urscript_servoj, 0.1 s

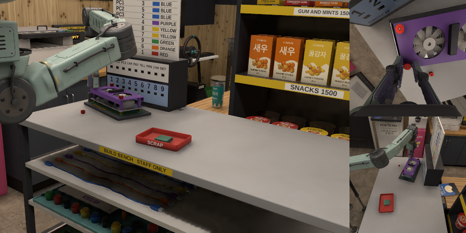R joints 3 107 -88 74 106 -96 90, 710 349 92, 0 0 -100, -30 -95 0, 22. Torso joints 619. Base. Camera -123 -876 400, 69 66 -29, 70 -72 4
servoj([0.0488, 1.8761, -1.5349, 1.2906, 1.8586, -1.6834, 1.5663])
rq_move(209)
set_torso([0.619])
set_base([0.000, 0.000, 0.0000])

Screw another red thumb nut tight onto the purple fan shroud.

servoj([0.0434, 1.8522, -1.5049, 1.2835, 1.8280, -1.7095, 1.0397])
